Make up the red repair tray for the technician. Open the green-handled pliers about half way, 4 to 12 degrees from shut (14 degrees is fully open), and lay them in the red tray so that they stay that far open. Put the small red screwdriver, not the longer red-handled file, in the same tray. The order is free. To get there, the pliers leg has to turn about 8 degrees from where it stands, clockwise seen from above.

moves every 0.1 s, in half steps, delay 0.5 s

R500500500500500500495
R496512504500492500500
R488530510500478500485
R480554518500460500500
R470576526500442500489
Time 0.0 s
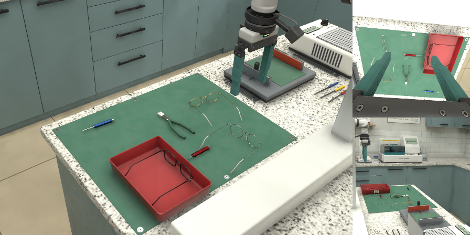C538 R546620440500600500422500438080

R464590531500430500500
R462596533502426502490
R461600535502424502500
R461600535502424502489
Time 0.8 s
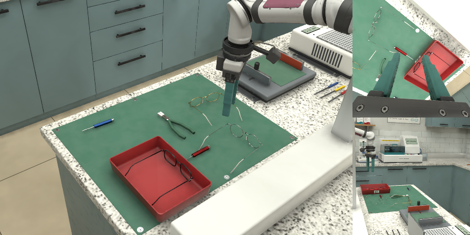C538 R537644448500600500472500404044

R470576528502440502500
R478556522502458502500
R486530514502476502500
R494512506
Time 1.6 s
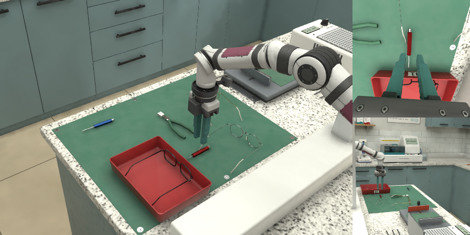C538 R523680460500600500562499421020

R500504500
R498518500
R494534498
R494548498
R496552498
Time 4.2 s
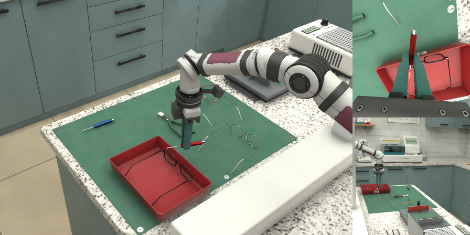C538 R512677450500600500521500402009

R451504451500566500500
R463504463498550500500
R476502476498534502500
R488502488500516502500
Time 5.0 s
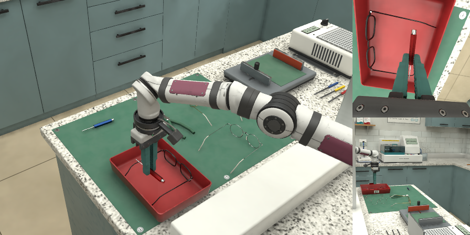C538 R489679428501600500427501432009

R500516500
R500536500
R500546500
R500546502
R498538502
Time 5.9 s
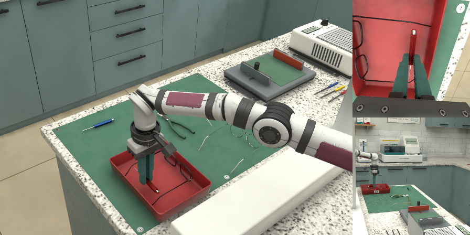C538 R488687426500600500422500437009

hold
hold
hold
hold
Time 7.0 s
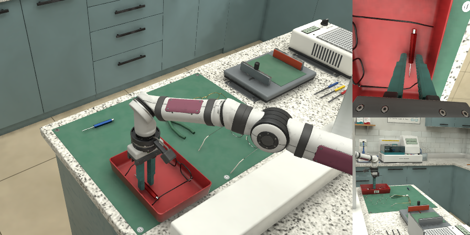C538 R488688427500600500422500437018

R554504615514490512503
R554506617514490512500
R554508617516490512500
R554508617516492512500
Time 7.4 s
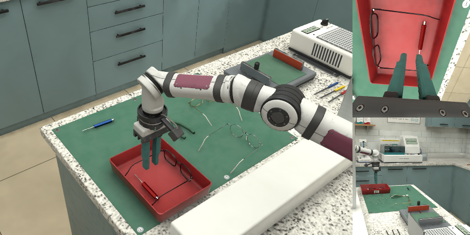C538 R492677435496600503423499436018

R552506615514492512500
R548506605514492510500
R543506589512492508500
R529504566510494506500
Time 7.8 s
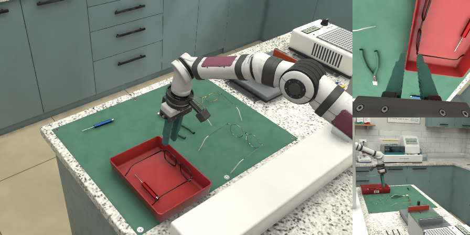C538 R504678459486598511428498430021

R517504544506496506500
R510502522
R504500508
hold
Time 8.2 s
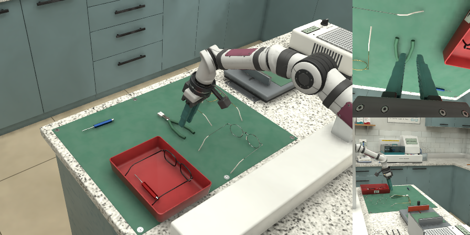C538 R515679481478596519433499426021

hold
hold
hold
R492516504
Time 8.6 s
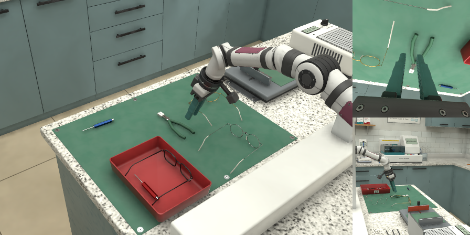C538 R518680489474594522435499424021

R484532508
R480546510
R480550514502500500500
R486544510
R492530506
R498516502
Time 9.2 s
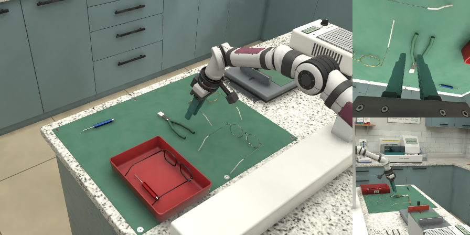C538 R518681490474594522435500424021

R500506500
hold
R500500502500500500479
R500500500
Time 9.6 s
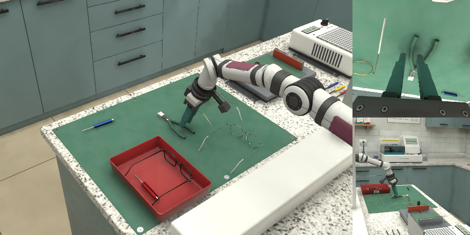C538 R514690492474594522435500424021

hold
hold
hold
hold
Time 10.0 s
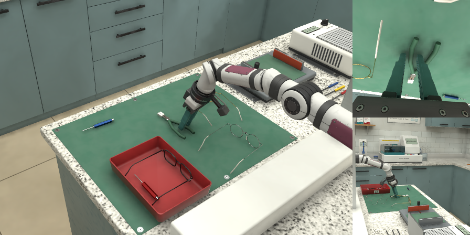C538 R514692492474594522435500424021

hold
R500500502502500498500
R498500500504500498500
R498500498506504498500
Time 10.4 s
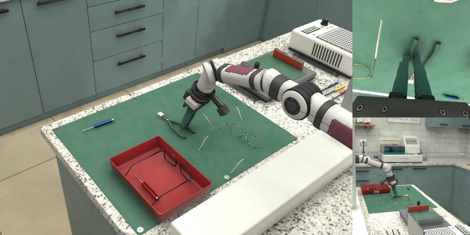C538 R514692492474594522435500424009

R498500496504508498500
R496500494502514498500
R494500492502518498500
R494500492502518498500
R496500494502514500500
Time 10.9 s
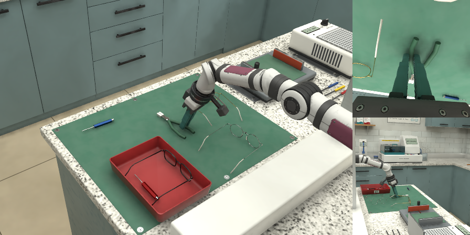C538 R513692492475594524435502424009

R498500496
R500500498500502500500
hold
hold
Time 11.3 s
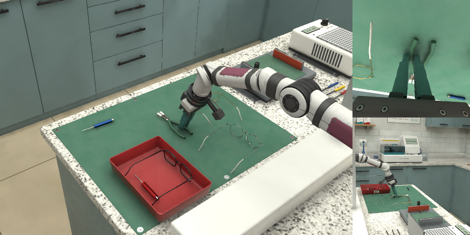C538 R513692491479594529427505432009

R500486496
R502470490
R504452484
R504442476498500498500
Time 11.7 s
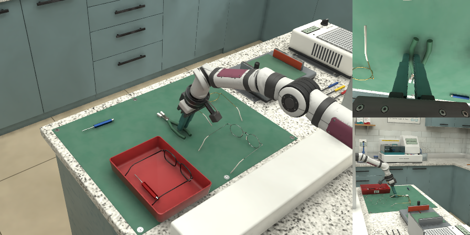C538 R512692490481593530424505435009

R503436456496500498500
R501440436494500496500
R499458414492500494500
R495476398490500492500
R494488390488500492500
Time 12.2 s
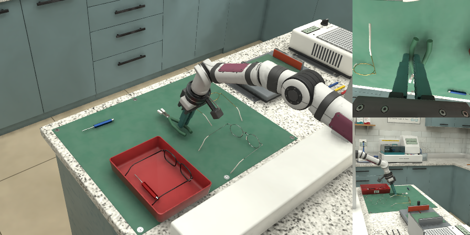C538 R513687488481593531424505435009

R494494388486500490500
R492496386486500490500
R492496388488500492500
R492496394488500492500
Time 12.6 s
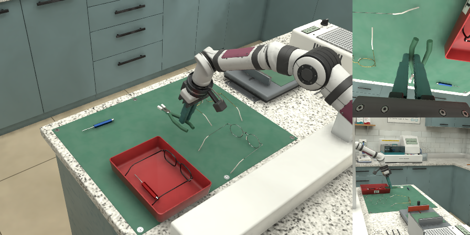C538 R513675476483595528424505435009

R493496402488500492500
R495496416490500494500
R495498434492500496500
R497498452492500496500
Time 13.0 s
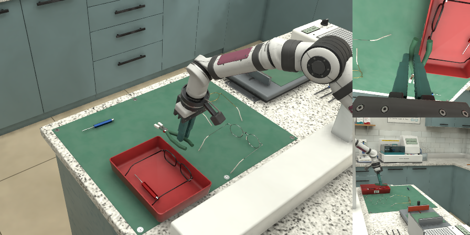C538 R511673452489597520424505435009

R496498466
R498498482
hold
R500500500
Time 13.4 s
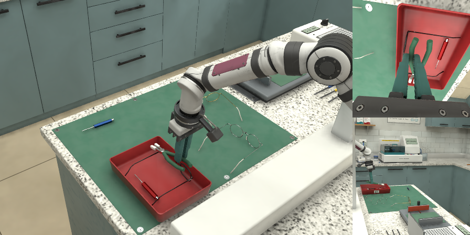C538 R510672432494599514424505435009

hold
R500502500
R498512502498500498500
R496526504
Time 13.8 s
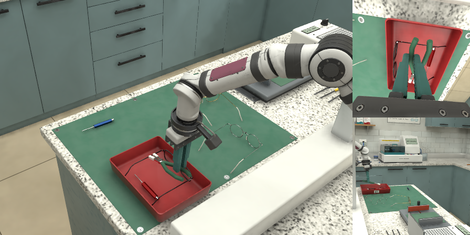C538 R509672425496599511424504435009

R494540508498500498500
R490546514498500498500
R480538526500500500500
R469524536506500504500
R471518536512500508500
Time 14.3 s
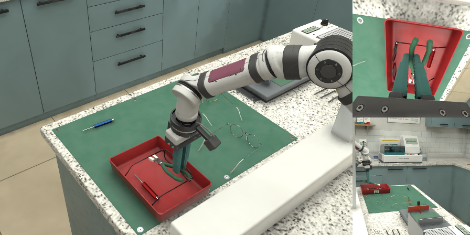C538 R509674425497599510424504435009

R478520528516500512500
R486524516518500514500
R494526508520500516500
R498524502518500514500
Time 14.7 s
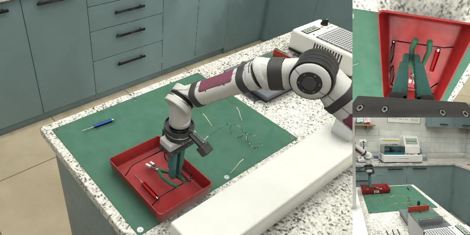C538 R506682429498600509424504435009

R500520500514500512500
R500514498510500510500
R500510498508498506500
hold
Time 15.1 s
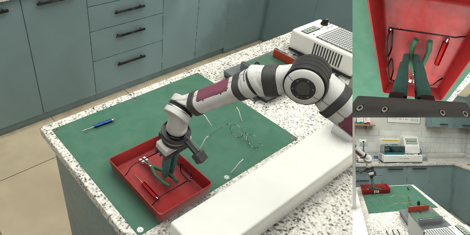C538 R502687434490597520424505435009

R500502500500500500500
hold
hold
R502502500500500500510
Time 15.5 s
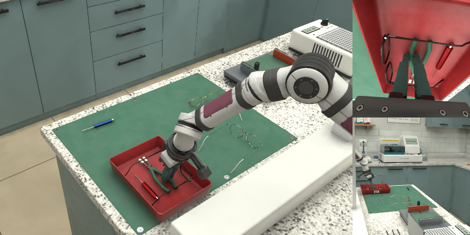C538 R501691434482594530424505436009

R502502500500500500508
hold
hold
R500498500
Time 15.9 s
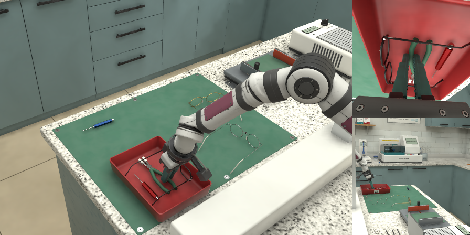C538 R501691434481593530424505436009

R500482498
R502458498
R506432494
R508412490
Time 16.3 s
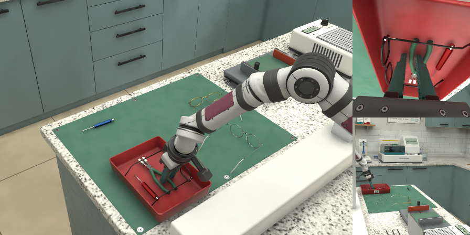C538 R501691434481593530424505436017

R514406482
R520414476
R518434478
R512456484
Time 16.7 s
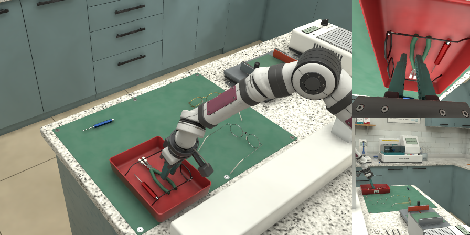C538 R502686434481593531424505436017

R506478492
hold
hold
hold
